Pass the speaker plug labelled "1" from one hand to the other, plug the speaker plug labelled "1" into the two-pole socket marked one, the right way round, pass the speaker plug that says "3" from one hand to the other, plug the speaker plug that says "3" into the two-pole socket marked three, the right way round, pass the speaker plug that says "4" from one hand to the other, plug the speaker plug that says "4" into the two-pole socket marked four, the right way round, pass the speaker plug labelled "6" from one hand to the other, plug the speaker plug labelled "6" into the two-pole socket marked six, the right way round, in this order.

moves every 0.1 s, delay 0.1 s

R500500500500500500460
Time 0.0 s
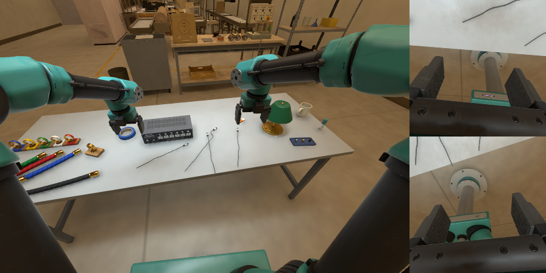C544 R545593374501600501600499508094 L416612379500600501600500509094

R499503504500501500460
R497507509501503500460
R495514519501506500460
R492522530501509501460
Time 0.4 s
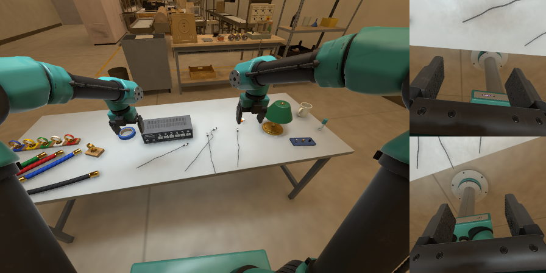C544 R544596378501600502600499503067 L416612379500600501600500509094

R490529537502512501460
R489530539503513501468
R488530540503512501500
R489530541502513501500
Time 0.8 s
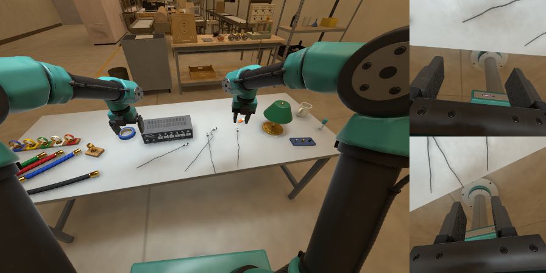C544 R539609395499600504599501485031 L416612379500600501600500509094

R489530540502513501500
R488530540503513501500
R488530540503513501500
R489531541503513501500
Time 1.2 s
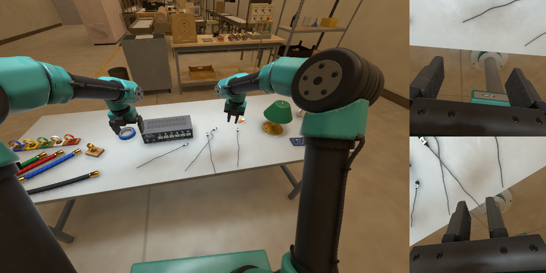C544 R534623413499600507594503466026 L416612379500600501600500509094

R489530540503512501500
R488531542503513501500
R489531541503513501500
R489531541503513501500
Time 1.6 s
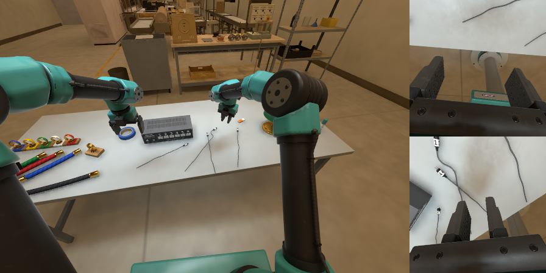C544 R530636430500599511585506448026 L416612379500600501600500509094

R489530541503513501500
R488531541503513501500
R488530540503512501500
R488531541503513501500
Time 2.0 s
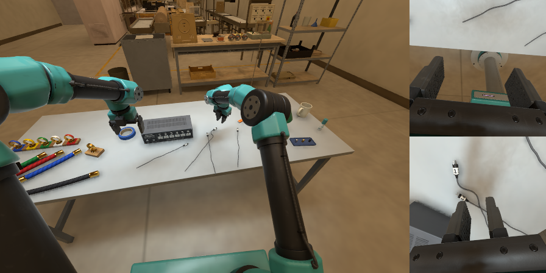C544 R525649448500599514574509433026 L416612379500600501600500509094

R490532537502512501500
R493534529502509501500
R495530519502505500500
R497522509501502500500
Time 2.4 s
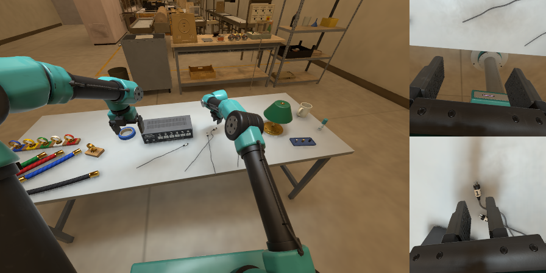C544 R521664460502599516564512424026 L416612379500600501600500509094

R499512503
R500505501
hold
R500500500
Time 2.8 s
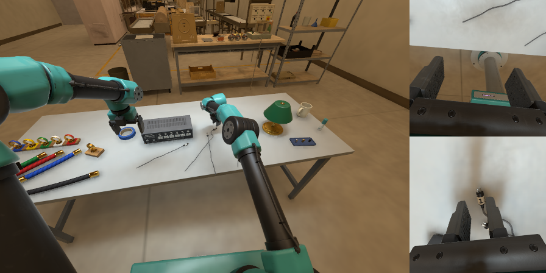C544 R521667461501599517563512424026 L416612379500600501600500509094

hold
R501503501
R502507502
R504515503
R505522505500501500500
R505524505
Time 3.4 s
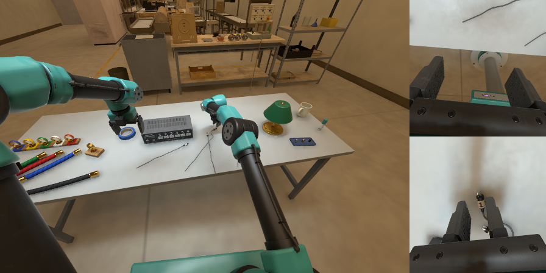C544 R522672462501599517563512423026 L416612379500600501600500509094

R503519504
R502512503
R501506502
R500502501
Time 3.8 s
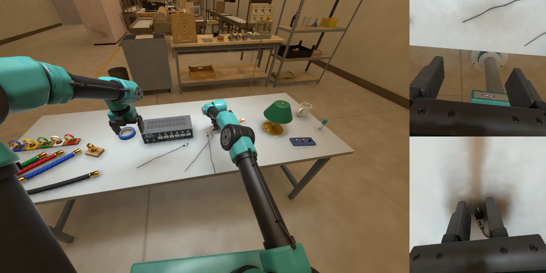C544 R524679464502599517563512423026 L416612379500600501600500509094

hold
R500501500500500500474
hold
hold
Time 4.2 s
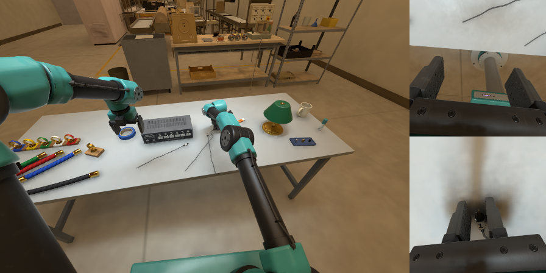C544 R524679464502599517563512423016 L416612379500600501600500509094

hold
hold
hold
R500493500 L506501502501500497460
R499484499 L513503504501500494460
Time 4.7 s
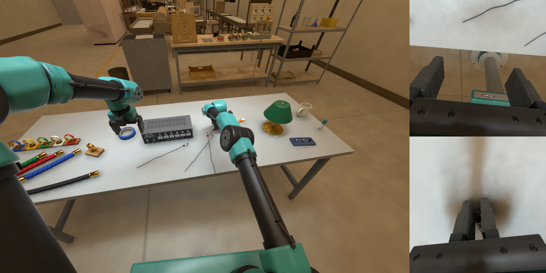C544 R524679464502599517563512423013 L416612379501600501600499509094

R496473494501498501500 L523506508502501490460
R492467488501495502500 L532508511503502485500
R485465478502491503500 L537508512504502483500
R479470470502488504500 L538508514504501482500
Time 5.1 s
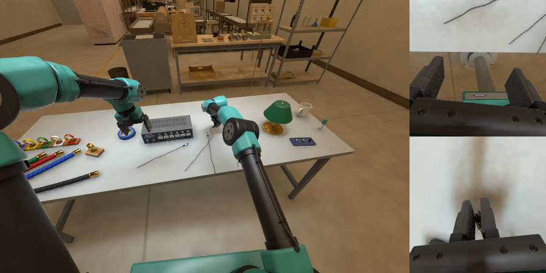C544 R521667460499598518567515427013 L428615383518598504598481507090

R478470466502487505500 L539508514504501481460
R477472465501486505500 L539509513504501481460
R477472465502486505500 L538508513505501481463
R475472464502485506500 L539508514505501481500
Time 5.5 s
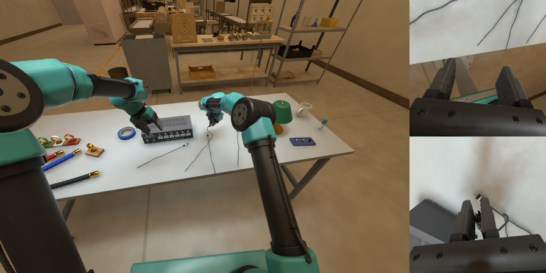C544 R511654445488597521579522443013 L445618389545589509589455503054

R476473465502486506500 L538507513504501481500
R476471465502486505500 L539508513504502481500
R476471465502486505500 L538508513504502481500
R476472465502486506500 L538507513504501481500
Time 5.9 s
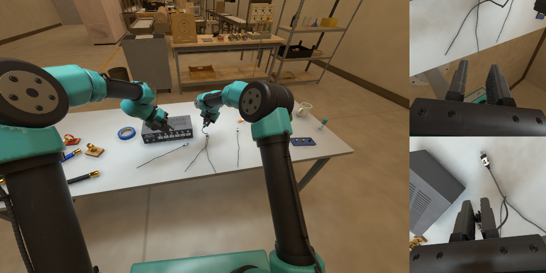C544 R500642430476595521587530462013 L462622395567573513573432498030

R477473466502486505500 L536506513504501482500
R478475468501487505500 L534506512504501483500
R483481477501490504500 L525504509503501487500
R490488486501493502500 L516503506502500491500
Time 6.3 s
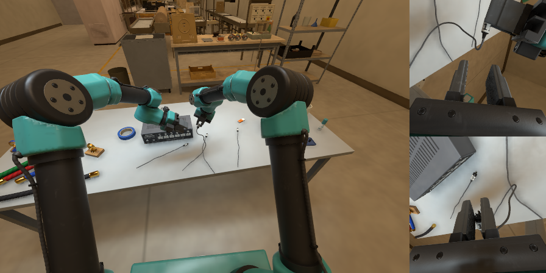C544 R490631416465592518590538480013 L477624400583553515554416493030

R495494493500497501500 L507501502501500495500
hold
hold
hold
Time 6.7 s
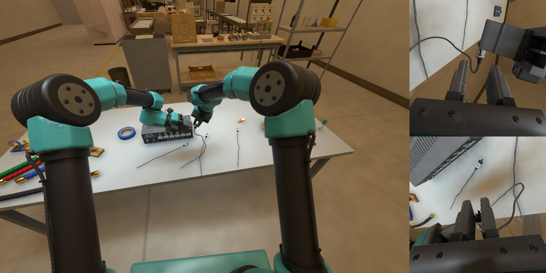C544 R489628413463592517591539484013 L480625401586548516549413491030

hold
hold
hold
hold
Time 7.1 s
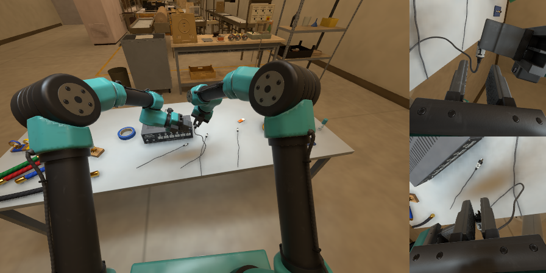C544 R489628413463592517591539484013 L480625401587548516549413491030

hold
hold
hold
L506503501
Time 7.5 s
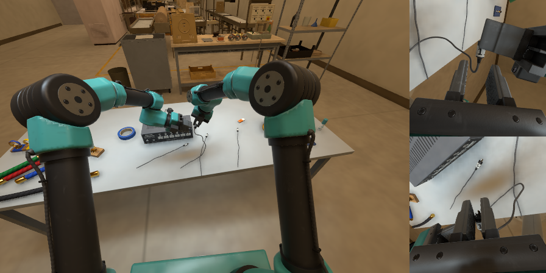C544 R489628413463592517591539484013 L480625401587548516549413491030

L512506502
L516508502500501501500
L517508502
L512507502
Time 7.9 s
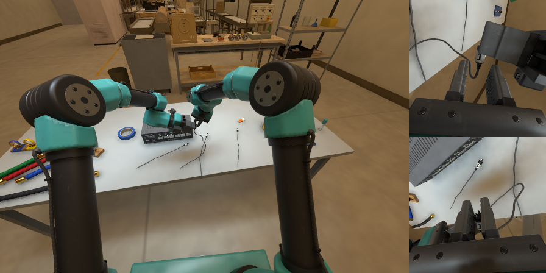C544 R489628413463592517591539484013 L486627401586548515550414491030

L506503502
L503501501
hold
hold
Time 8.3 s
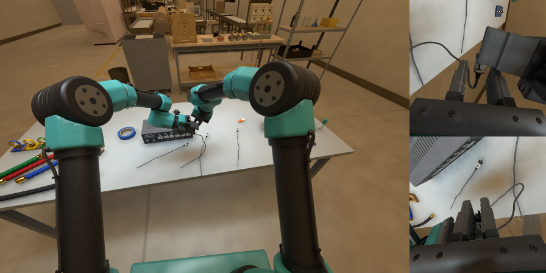C544 R489628413463592517591539484013 L488629402586548515550414491030

L500500500500500500470
hold
hold
hold
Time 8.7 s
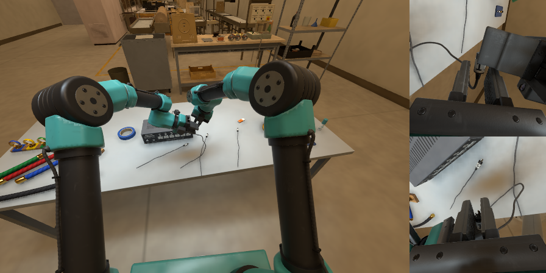C544 R489628413463592517591539484013 L488629402586548515550414491016

hold
hold
hold
hold
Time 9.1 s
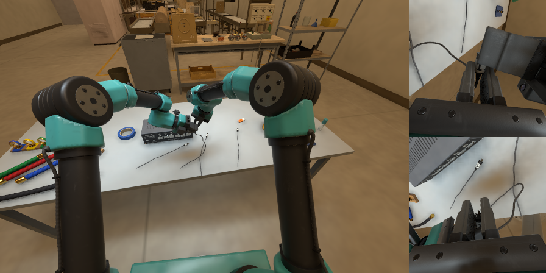C544 R489628413464592517591539484013 L488629402586548515550414491013

R500500500500500500510
R500500500500500500508
hold
hold
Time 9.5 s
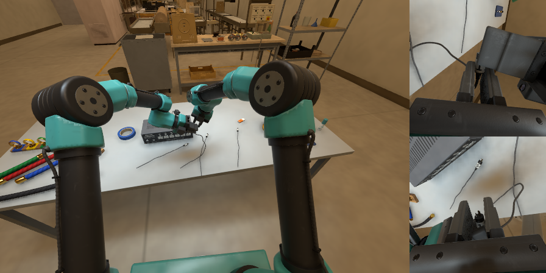C544 R489628413464592517591539484021 L488629402586548515550414491013

R501497501500500500506 L498501497
R504490502 L496502492500499501500
R511486505 L489506491500498503500
R519485509500500499500 L478514493500496506500
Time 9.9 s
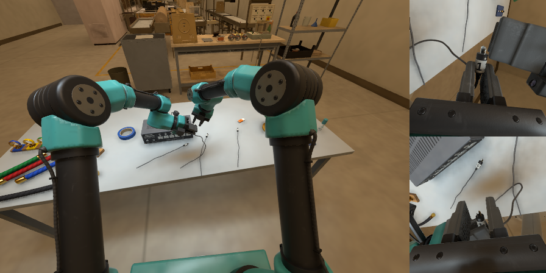C544 R491625414464592517591539484027 L486630400585550517552415492013

R526494515500500496500 L467522498500495508500
R533507521499500494500 L460527504500493511500
R536519525499499493500 L458530510500492512500
R538522526499499493500 L456531511500492513500
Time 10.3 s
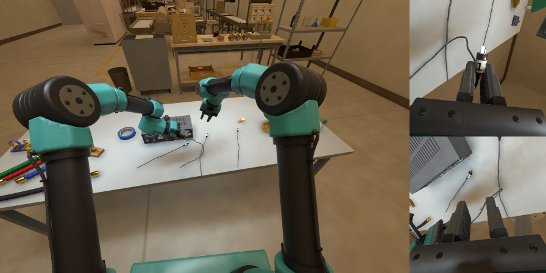C544 R507628424472595515594530484027 L467643401573563526566425498013

R537523526499500493500 L456531510500492513500
R536523526500500492500 L457530510500491512500
R537524526500500492500 L456531510500491512500
R537524526499500492500 L456530510500492513500
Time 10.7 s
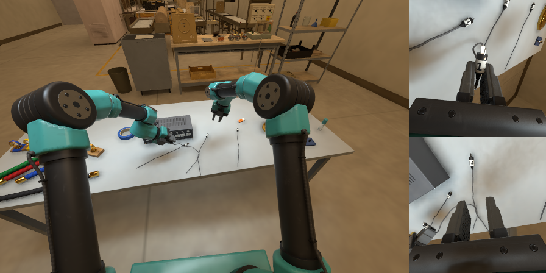C544 R521637434481597514596521484027 L450655405559574533577436506013

R538524527499500492500 L457529511500492513500
R537523526500500492500 L462527512500493511500
R538524526500500492500 L471524514500494508500
R537524526499500493500 L483519516501497505500
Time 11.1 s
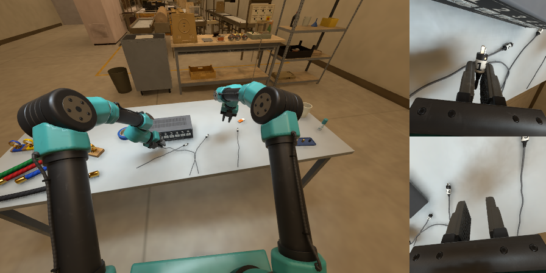C544 R538647445493599513598509484027 L434666410544582538584448514013

R537524527499500493500 L491515515
R537523527500500492500 L496509511500499501500
R534525524500500492500 L499504507
R529527520500500494500
